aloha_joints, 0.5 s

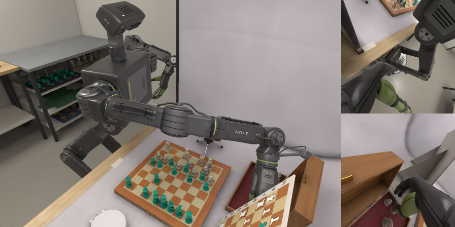R joints 93 7 -121 33 83 -89 111, 654 -256 830, 0 0 -100, 7 -100 0, 22, tips 15 28 124, 24 65 125, 6 65 125, -10 40 67, -21 39 59. L joints 85 137 -107 137 111 -98 -20, -14 347 855, -85 -20 -48, -49 63 60, 96, tips 15 12 123, 21 -106 124, 4 -106 125, -13 -107 122, -28 -104 102. Torso joints 319. Base. Camera 527 -740 1453, -30 78 -55, 94 35 -1
[1.483, 2.386, -1.862, 2.391, 1.945, -1.718, -0.344, 1.00, 0.015, 0.012, 0.123, 0.021, -0.106, 0.124, 0.004, -0.106, 0.125, -0.013, -0.107, 0.122, -0.028, -0.104, 0.102, 1.627, 0.128, -2.113, 0.574, 1.450, -1.559, 1.946, 0.23, 0.015, 0.028, 0.124, 0.024, 0.065, 0.125, 0.006, 0.065, 0.125, -0.010, 0.040, 0.067, -0.021, 0.039, 0.059, 0.319, 0.000, 0.000, 0.000]

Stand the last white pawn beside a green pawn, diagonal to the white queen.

[1.483, 2.386, -1.862, 2.391, 1.946, -1.718, -0.344, 1.00, 0.015, 0.012, 0.123, 0.021, -0.106, 0.124, 0.004, -0.106, 0.125, -0.013, -0.107, 0.122, -0.028, -0.104, 0.102, 1.611, 0.130, -2.109, 0.574, 1.442, -1.543, 1.958, 0.24, 0.015, 0.028, 0.124, 0.023, 0.066, 0.125, 0.006, 0.066, 0.125, -0.010, 0.040, 0.066, -0.021, 0.039, 0.059, 0.319, 0.000, 0.000, 0.000]
